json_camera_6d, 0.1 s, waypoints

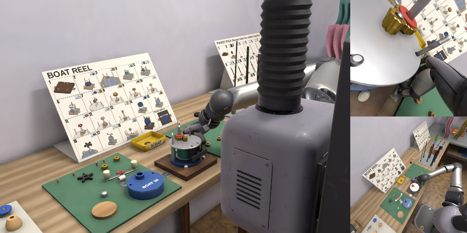R 58 111 947, 5 94 35, -76 -19 62, 15, tips 13 20 91, 14 59 91, 5 37 62, -9 34 56. Base. Camera 429, -5 -94 -35
{"arm": {"position": [0.058, 0.111, 0.947], "rotation": [-0.647, 0.296, -0.702, -0.760, -0.191, 0.621], "gripper": 0.015, "thumb": [0.013, 0.020, 0.091], "index": [0.014, 0.059, 0.091], "middle": [0.005, 0.037, 0.062], "ring": [-0.009, 0.034, 0.056]}, "base": [0.000, 0.000, 0.000]}

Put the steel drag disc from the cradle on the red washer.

{"arm": {"position": [0.058, 0.113, 0.947], "rotation": [-0.639, 0.299, -0.709, -0.768, -0.188, 0.613], "gripper": 0.008, "thumb": [0.014, 0.025, 0.091], "index": [0.015, 0.049, 0.092], "middle": [0.006, 0.037, 0.062], "ring": [-0.009, 0.034, 0.055]}, "base": [0.000, 0.000, 0.000]}
